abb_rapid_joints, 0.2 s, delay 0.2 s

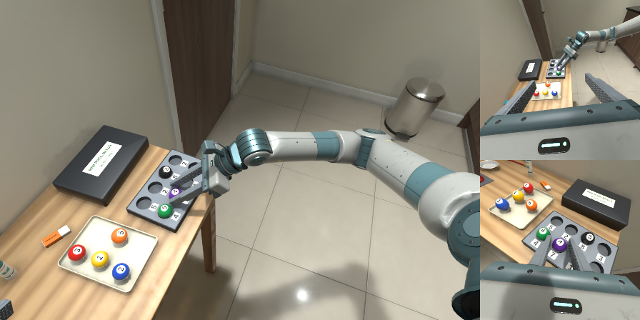R joints 22 55 -25 118 -129 57 14, 646 -316 40, 68 33 -66, 44 -90 0, 44. L joints 64 42 -45 111 -75 63 -23, 589 48 289, 10 -88 -46, -99 -12 0, 128. Torso joints 648. Camera 372 37 710, 18 -61 -77, -94 -35 6
T_ROB_R: MoveAbsJ [22.1,55.4,-25.1,118.2,-129.3,57.4,14.4], vmax, fine, tool0;
T_ROB_R: g_MoveTo 44.5;
T_ROB_L: MoveAbsJ [64.5,42.1,-45.3,111.2,-75.2,62.6,-23.4], vmax, fine, tool0;
T_ROB_L: g_MoveTo 128.0;
Set_torso [648.1];

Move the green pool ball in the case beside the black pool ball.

T_ROB_R: MoveAbsJ [26.6,58.2,-26.6,117.5,-116.7,57.3,3.3], vmax, fine, tool0;
T_ROB_R: g_MoveTo 47.5;
